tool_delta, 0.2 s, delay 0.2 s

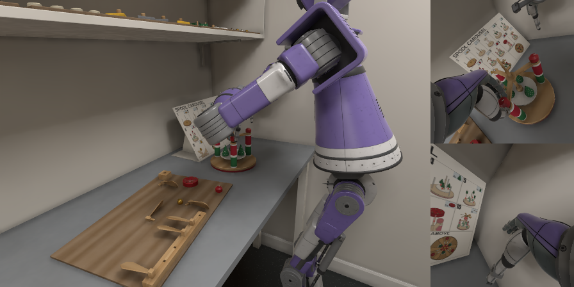R 184 329 1428, -5 91 42, -12 -42 90, 96, tips 15 -12 123, 21 106 124, 4 106 125, -13 107 122. L 65 342 1044, 1 100 0, 48 -1 -87, 21, tips 16 -29 124, 24 -65 125, 6 -65 125, -10 -42 56. Base. Camera 501, -1 33 94, 100 4 0

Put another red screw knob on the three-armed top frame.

R500500500t500500500i500500500r500500500 L500502501500501591486t500488497i499505499m500505498r500500500 B500500500
